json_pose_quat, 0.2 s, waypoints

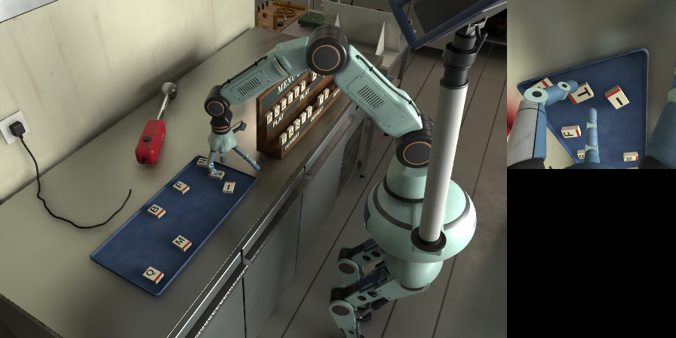R 540 65 53, -1 -1 -100, -51 86 -1, 105, tips 0 -32 147, 98 57 126, -32 19 147. Base. Camera 122 1044 971, 23 -71 -66, -95 -30 -1
{"arm": {"position": [0.540, 0.065, 0.053], "rotation": [0.006, 0.267, -0.964, 0.006], "gripper": 0.105, "thumb": [0.000, -0.032, 0.147], "index": [0.098, 0.057, 0.126], "middle": [-0.032, 0.019, 0.147]}, "base": [0.000, 0.000, 0.000]}

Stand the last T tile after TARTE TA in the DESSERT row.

{"arm": {"position": [0.540, 0.068, 0.053], "rotation": [0.005, 0.267, -0.964, 0.003], "thumb": [0.000, -0.031, 0.147], "index": [0.097, 0.056, 0.126], "middle": [-0.031, 0.018, 0.147]}}
